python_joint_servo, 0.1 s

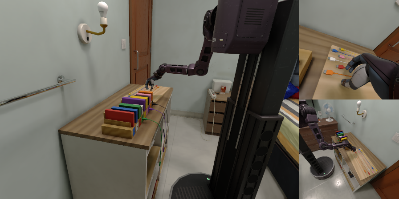R joints -12 29 29 86 24 -51 29, 365 -501 870, 16 13 -98, 65 -76 0, 26, tips 12 20 105, 20 59 105, 5 59 105, -8 34 56, -18 33 50. Torso joints 822. Base. Camera 469 680 1214, -9 -93 -34, -100 8 3
arm.servo_j([-0.205, 0.500, 0.508, 1.503, 0.425, -0.893, 0.498])
arm.gripper.move(0.026)
arm.move_thumb(0.012, 0.020, 0.105)
arm.move_index(0.020, 0.059, 0.105)
arm.move_middle(0.005, 0.059, 0.105)
arm.move_ring(-0.008, 0.034, 0.056)
arm.move_little(-0.018, 0.033, 0.050)
torso.move(0.822)
base.move(0.000, 0.000, 0.000)

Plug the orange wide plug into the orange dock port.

arm.servo_j([-0.126, 0.638, 0.274, 1.379, 0.579, -0.783, 0.354])
arm.move_thumb(0.013, 0.020, 0.105)
arm.move_little(-0.017, 0.033, 0.050)
